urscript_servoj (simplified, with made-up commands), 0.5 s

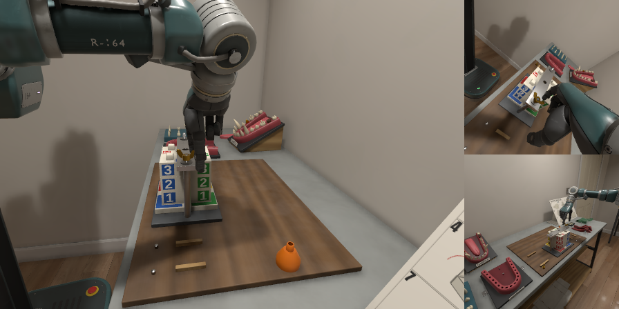R joints 99 77 -96 85 128 -86 -79, 468 -370 996, 0 0 -100, 7 100 0, 53, tips 15 1 124, 15 93 125, 6 44 74, -10 40 66, -21 39 59. Torso joints 661. Camera 378 -785 1151, 34 88 -34, 94 -35 5
servoj([1.7316, 1.3446, -1.6746, 1.4761, 2.2303, -1.5000, -1.3788])
rq_move(114)
set_thumb([0.015, 0.001, 0.124])
set_index([0.015, 0.093, 0.125])
set_middle([0.006, 0.044, 0.074])
set_ring([-0.010, 0.040, 0.066])
set_little([-0.021, 0.039, 0.059])
set_torso([0.661])

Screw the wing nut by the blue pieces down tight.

servoj([1.7210, 1.3562, -1.6623, 1.4097, 2.2285, -1.5486, -1.4395])
set_thumb([0.016, 0.000, 0.124])
set_index([0.015, 0.094, 0.125])
set_middle([0.006, 0.044, 0.075])
set_ring([-0.010, 0.041, 0.066])
set_little([-0.021, 0.040, 0.059])
